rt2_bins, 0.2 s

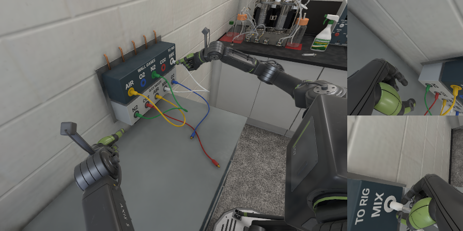R 650 -401 278, 90 34 -28, 14 -82 -55, 6, tips 15 32 124, 15 61 126, 7 44 74, -10 40 66, -22 39 59. L 611 147 284, 15 -95 -27, -75 -29 60, 17, tips 15 -24 124, 15 -69 125, 7 -43 74, -10 -40 66, -21 -39 59. Base. Camera 266 400 694, 35 -66 -66, -90 -44 -4

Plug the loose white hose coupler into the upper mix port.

0 128 128 128 128 128 128 255 128 129 128 129 124 128 128 128 128 128 128 128 128 128 128 128 128 128 128 128 128 211 128 128 128 128 128 128 128 128 128 128 128 128 128 128 128 128 128 128
